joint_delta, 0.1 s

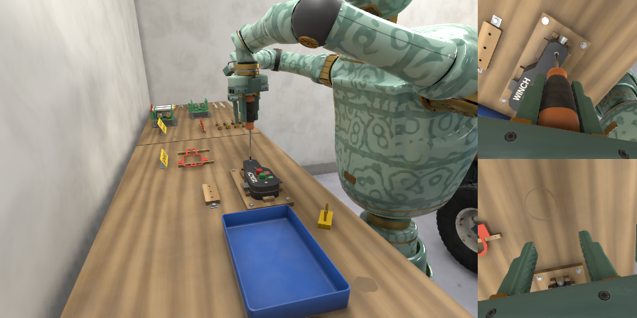R joints 123 71 -105 125 136 -111 -2, 400 -314 148, 0 0 -100, -100 -2 0, 50. L joints 126 -12 -100 74 149 -100 41, 425 -129 198, 0 1 -100, -95 -32 0, 29. Torso joints 274. Base. Camera 611 669 375, -17 -92 -35, -98 20 -5

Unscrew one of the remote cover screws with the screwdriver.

R500500500500500500500500 L497498502494502495794471 B500500500
